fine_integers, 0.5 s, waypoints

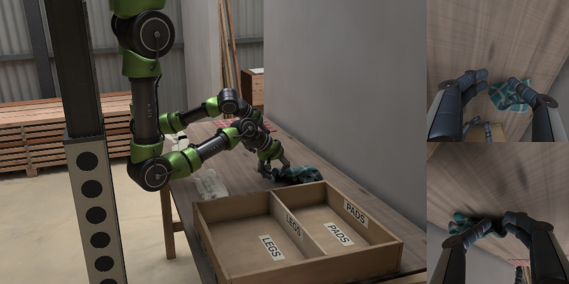R 504 -86 78, 30 30 -91, -89 44 -14, 22, tips 0 -20 145, 12 19 146, -12 19 146. L 508 89 119, 24 3 -97, 96 13 24, 34, tips 0 26 145, 12 -25 147, -12 -25 146. Base. Camera -19 -1272 685, 23 91 -35, 96 -26 -4
50448,-8630,7813,-14634,22863,1330,2206,0,-2017,14546,1151,1927,14624,-1152,1872,14640,50812,8935,11937,19588,22360,2719,3384,0,2608,14543,1151,-2489,14659,-1152,-2485,14643,0,0,0

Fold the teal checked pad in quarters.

51740,-3922,3324,-10427,21523,3896,2196,0,-1961,14518,1152,1945,14632,-1151,1811,14601,50834,8941,11928,19588,22361,2718,3346,0,2616,14539,1151,-2496,14638,-1152,-2497,14637,23,4,0
